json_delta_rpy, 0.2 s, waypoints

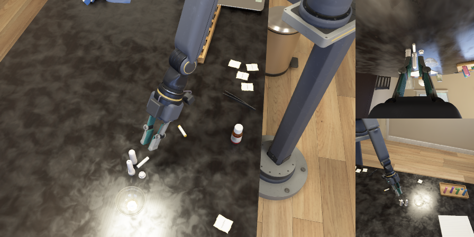R 660 -8 72, 53 13 -84, -23 97 1, 16. Camera 844 403 764, -33 -50 -80, -83 55 -1

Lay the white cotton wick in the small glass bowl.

{"arm": {"position": {"x": 4.2, "y": 0.9, "z": -11.0}, "rotation": {"roll": -0.1, "pitch": -0.3, "yaw": 0.0}}}
